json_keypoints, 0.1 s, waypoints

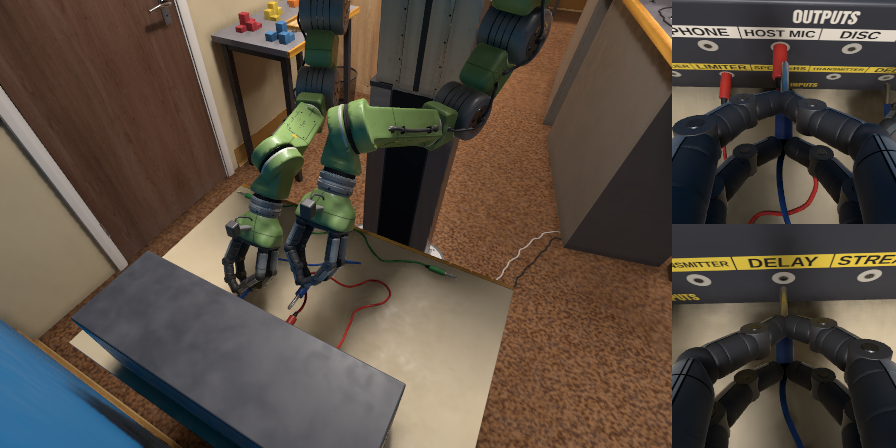R 622 -83 70, 64 1 -77, 0 -100 0, 0, tips 18 -3 145, 18 6 146, -18 9 146, -18 -8 146. L 599 56 163, 64 0 -77, 0 -100 0, 0, tips 18 2 145, 18 -6 146, -18 -8 147, -18 8 147. Base. Camera 877 272 662, -59 -34 -73, -48 88 -2
{"right": {"points": [545.3, -83.4, 161.7, 622.1, -72.8, 69.6, 622.2, -92.8, 69.6], "thumb": [18.4, -3.2, 145.4], "index": [18.4, 5.6, 146.1], "middle": [-18.4, 8.6, 146.3], "ring": [-18.4, -8.3, 146.2]}, "left": {"points": [522.3, 56.5, 255.6, 599.2, 46.2, 163.5, 599.2, 66.2, 163.5], "thumb": [18.4, 2.4, 145.1], "index": [18.4, -6.4, 145.7], "middle": [-18.4, -8.4, 146.5], "ring": [-18.4, 8.3, 146.6]}, "base": [0.0, 0.0, 0.000]}

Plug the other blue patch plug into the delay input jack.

{"right": {"points": [555.7, -82.3, 161.7, 632.7, -72.3, 69.7, 632.6, -92.3, 69.7], "thumb": [18.4, 27.7, 122.3], "index": [18.4, -39.2, 108.4], "middle": [-18.4, -37.0, 110.2], "ring": [-18.4, 36.5, 110.0]}, "left": {"points": [522.6, 56.5, 255.5, 599.4, 46.1, 163.4, 599.5, 66.5, 163.4], "thumb": [18.4, -27.3, 123.3], "index": [18.4, 36.5, 110.7], "middle": [-18.4, 36.6, 110.5], "ring": [-18.4, -36.7, 110.5]}, "base": [0.5, 0.0, 0.000]}
